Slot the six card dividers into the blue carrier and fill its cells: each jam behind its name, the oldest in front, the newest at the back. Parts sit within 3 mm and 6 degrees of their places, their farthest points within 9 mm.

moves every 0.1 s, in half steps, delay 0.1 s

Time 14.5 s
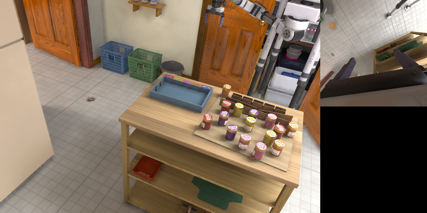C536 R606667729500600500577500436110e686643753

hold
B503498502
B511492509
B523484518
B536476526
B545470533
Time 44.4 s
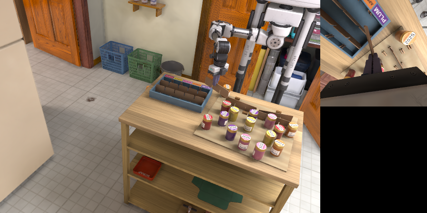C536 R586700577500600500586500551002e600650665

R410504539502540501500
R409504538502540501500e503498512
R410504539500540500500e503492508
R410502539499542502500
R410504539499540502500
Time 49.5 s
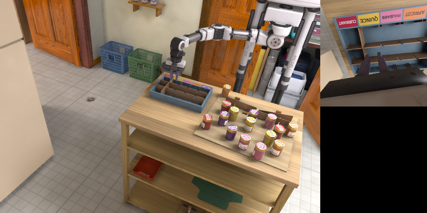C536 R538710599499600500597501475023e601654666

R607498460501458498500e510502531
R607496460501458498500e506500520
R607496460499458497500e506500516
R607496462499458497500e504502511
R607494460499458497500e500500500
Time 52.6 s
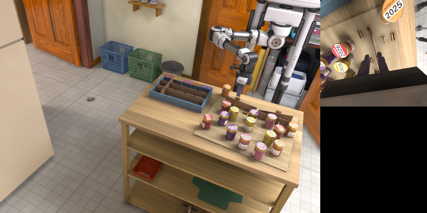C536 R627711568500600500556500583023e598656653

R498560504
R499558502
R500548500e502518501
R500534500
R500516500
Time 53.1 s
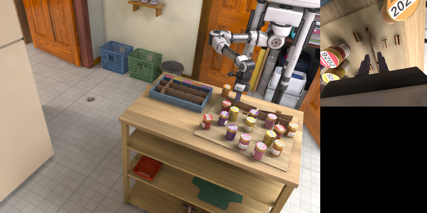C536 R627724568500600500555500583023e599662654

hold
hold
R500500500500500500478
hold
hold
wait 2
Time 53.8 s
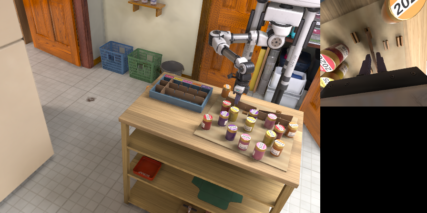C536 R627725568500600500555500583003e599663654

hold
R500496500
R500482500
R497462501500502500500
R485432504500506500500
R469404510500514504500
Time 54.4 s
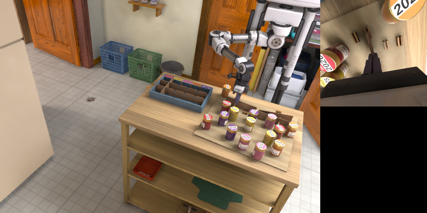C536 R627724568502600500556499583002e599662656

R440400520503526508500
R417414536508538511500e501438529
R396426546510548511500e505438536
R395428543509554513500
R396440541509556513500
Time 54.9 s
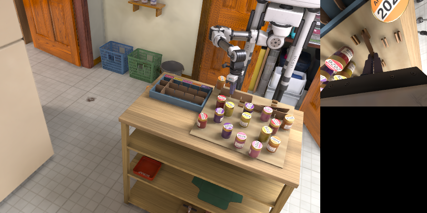C536 R612708572507600497571497571006e600656665

R394452541510556516500
R393466542510558516500e506458520
R392470542508560515500
R391474543508564515500
R389478542509566518500
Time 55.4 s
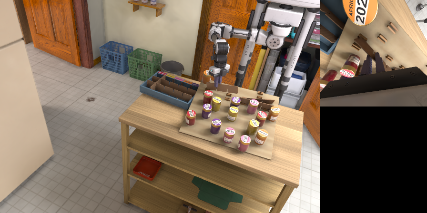C536 R591704579508600498589494546012e602654670

R386480543508570520500e504468511
R385482543508574520500e502470505
R385484541508576520500e501470503
R384486540508576520500e499474497
R384484540506578520500e498478495
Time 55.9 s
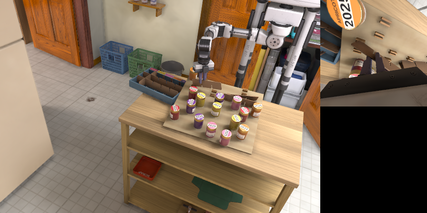C536 R570704587509600499598491516013e601653669

R382482539506578520500e498480495
R386480539506576520500e498480490
R392482537506574520500e496476485
R407492533508568521500
R423500527508560521500
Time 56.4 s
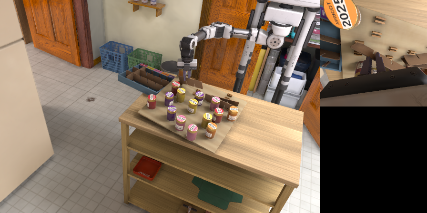C536 R548707594510599497598490481014e600654664

R442502524
R461496517510540520500
R472488511
hold
hold
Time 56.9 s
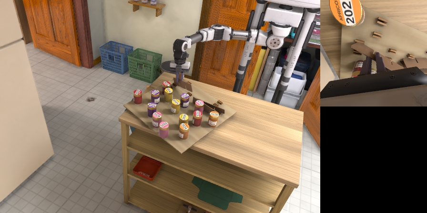C536 R541712596506600495596493472014e600657665

hold
hold
hold
hold
hold
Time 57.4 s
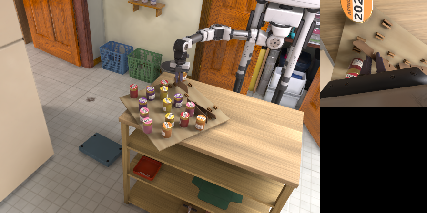C536 R541712596504600495595495471014e600656665

R490480513
R490486513
R490494513514528509500
R490500513
R490502513514526509500
R490500511
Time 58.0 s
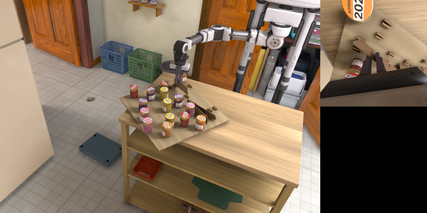C536 R541715596504600495595494471014e600659665

R490486511513526510500
R490484511
R490486511
R490490511510524507500
R490488511
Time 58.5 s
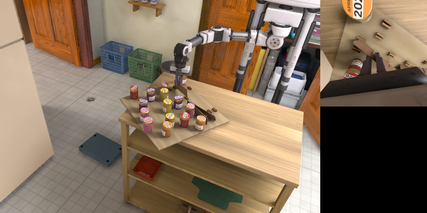C536 R541719596503600496596496471014e601660665

R490484511512522508500
R490482511512516508500
R490482511510508507500e498482495
R490482511507498508500e497486496
R490482511507488508500e497484496
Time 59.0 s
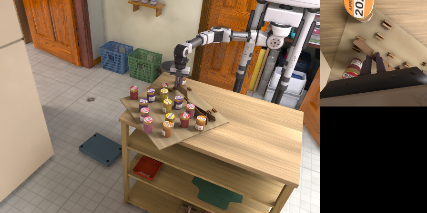C536 R542719596504600497597496476014e601660665

R490482511507478508500e497484496
R489482510507472508500e500480500
R489484510506470510500e501484503
R491488509506468510500e499486502
R497492507508468506500e499490497
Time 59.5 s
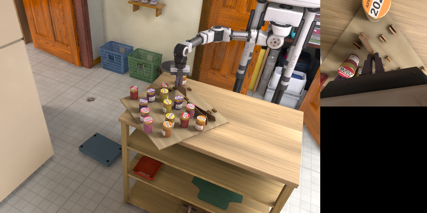C536 R541718597502600497600498504006e600659665

R503494508507466503500e497494496
R507498508507466499500e499490497
R505500504504464500500e499496497
R507500503503466499500e498498499
R511500505503468499500e503500508
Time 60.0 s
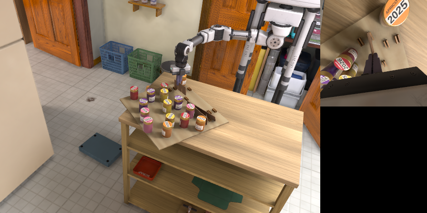C536 R541717598500600500593501536002e601658666

R514502507502476501500e503500512
R509512504500484500500e501496507
R505512503500492500500e503498508
hold
hold
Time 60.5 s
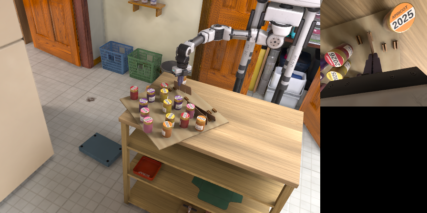C536 R543719599500600500586500550002e601658668

hold
hold
hold
R500502500502500501500
R500502500505500503500
R500504500509500504500
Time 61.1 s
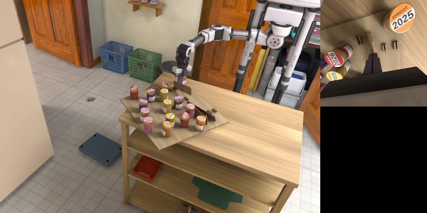C536 R543719599499600502586500550002e601658667

R501504498513500506500
R501506498512500508500
R501506498512500508500
R500506500512500508500
R500504500513500506500
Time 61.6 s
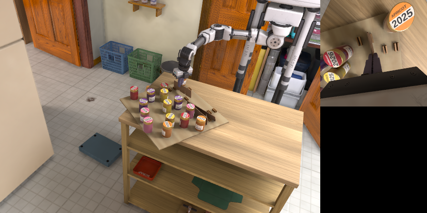C536 R543720598493599512586500550002e600656664

R500506500511500505500
R501506498509500504500
R501506498506500505500
R500508500505500503500
R499512502504500502500
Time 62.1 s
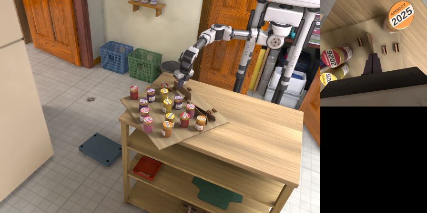C536 R543722598489598519587500550002e600655662

R500510500504500502500
R500510500
hold
hold
R500508500
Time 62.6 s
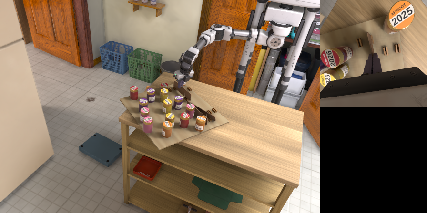C536 R543722598488597519586500550002e600656661

R500504500
R500502500
R500500500502500501519
hold
hold
hold
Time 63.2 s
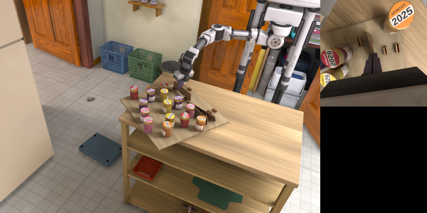C536 R543722598488597520586500550005e600656661

hold
hold
R500496500
R501482498496500498500
R502464496493500497500e501484512
R504446495488500492500e503472512
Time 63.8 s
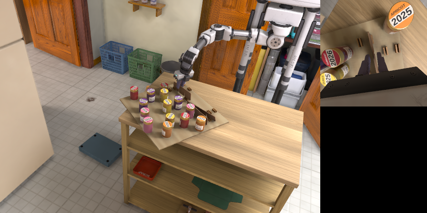C536 R543720598489598519586500550021e600654662

R509436491486500491500e503476512
R526448473486500491500e501484507
R546472449489500495500e497496492
R567490428493500497500e495500482
R580498416495500496500e493506472
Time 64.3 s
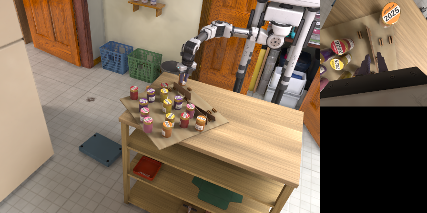C536 R550709591494599509586500550021e600651662

R586500412495500496500e494508466
R586500412493500497500e492506461
R586500412493500497500e494506457
R584498412493500497500e494506453
R579500418495500496500e495510449
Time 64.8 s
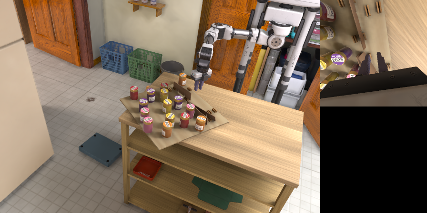C536 R571709569497600504587500550021e598652652

R570500427495500496500e498504448
R559506442
R543508456496500498500
R526514473
R513516486
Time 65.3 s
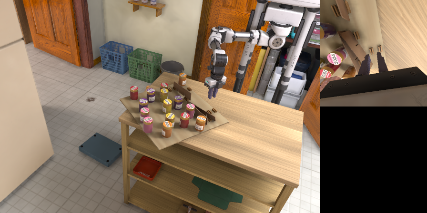C536 R586710554499600501587500550021e598654643

hold
R500504500
hold
hold
R502512501500500500540
R504526500
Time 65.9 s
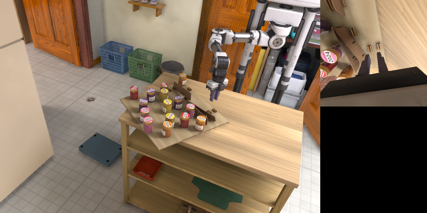C536 R587712553500600500586500550021e598655642

R504540500
R503546499
R500546500e501518498
R500546500e501516498
R500540500
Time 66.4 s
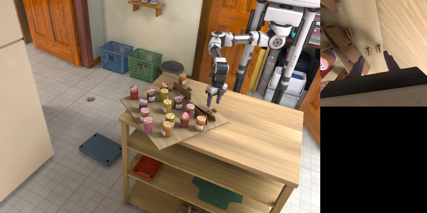C536 R588722553500600501587500550061e598660642

R502538501
R500532500
R500530500
R500524500
R500518500
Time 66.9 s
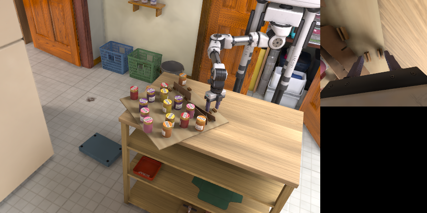C536 R588731553500600501586500550061e599665642

hold
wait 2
R500500500500500500460
R500500500500500500460
R500500500500500500460
hold
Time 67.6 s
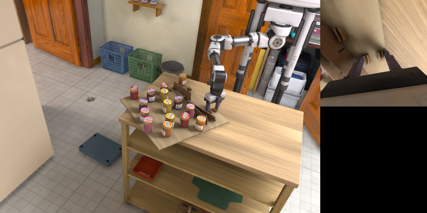C536 R588732553500600501586500550055e599666642

R500500500500500500460
R500500500500500500490
R503500499500500500490
R507500499500498500490
R518500495
R529500494500494500500
R545500490500492500500e500496496
